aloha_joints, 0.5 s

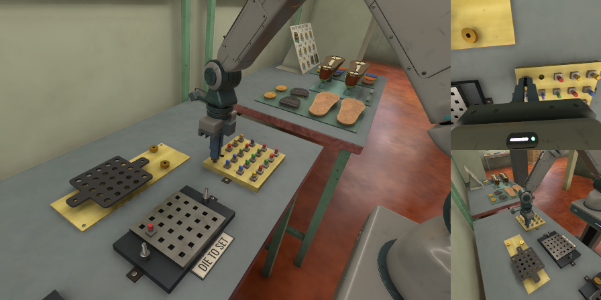R joints 14 42 3 103 -3 36 -15, 565 -108 47, 0 0 -100, 10 -100 0, 6. Torso joints 545. Base. Camera 208 360 448, 48 -69 -55, -78 -62 9
[0.246, 0.732, 0.047, 1.790, -0.050, 0.621, -0.269, 0.05, 0.545, 0.000, 0.000, 0.000]

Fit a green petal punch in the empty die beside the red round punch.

[0.216, 0.589, 0.099, 1.857, -0.080, 0.698, -0.342, 0.00, 0.545, 0.000, 0.000, 0.000]
